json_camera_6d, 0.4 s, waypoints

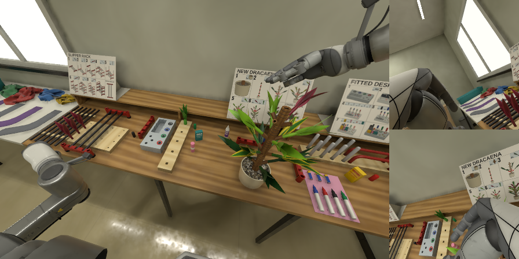R 221 -143 413, -87 36 34, 23 -32 92, 14, tips 15 29 134, 16 72 136, 7 47 80, -11 44 71. L -554 88 565, -55 17 82, 63 73 27, 14, tips 15 -29 134, 17 -72 135, 7 -47 80, -11 -44 71. Base. Camera 712, 0 -73 -69
{"right": {"position": [0.221, -0.143, 0.413], "rotation": [-0.435, -0.879, -0.196, 0.228, -0.318, 0.920], "gripper": 0.014, "thumb": [0.015, 0.029, 0.134], "index": [0.016, 0.072, 0.136], "middle": [0.007, 0.047, 0.080], "ring": [-0.011, 0.044, 0.071]}, "left": {"position": [-0.554, 0.088, 0.565], "rotation": [0.546, -0.665, 0.510, 0.630, 0.727, 0.274], "gripper": 0.014, "thumb": [0.015, -0.029, 0.134], "index": [0.017, -0.072, 0.135], "middle": [0.007, -0.047, 0.080], "ring": [-0.011, -0.044, 0.071]}, "base": [0.000, 0.000, 0.000]}

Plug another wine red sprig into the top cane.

{"right": {"position": [0.220, -0.143, 0.414], "rotation": [-0.435, -0.879, -0.196, 0.228, -0.318, 0.920], "gripper": 0.015, "thumb": [0.015, 0.029, 0.134], "index": [0.016, 0.071, 0.135], "middle": [0.007, 0.048, 0.079], "ring": [-0.011, 0.043, 0.070]}, "left": {"position": [-0.555, 0.088, 0.565], "rotation": [0.546, -0.665, 0.509, 0.631, 0.726, 0.273], "gripper": 0.014, "thumb": [0.015, -0.029, 0.134], "index": [0.017, -0.072, 0.135], "middle": [0.007, -0.047, 0.080], "ring": [-0.011, -0.043, 0.070]}, "base": [0.031, 0.099, 0.067]}
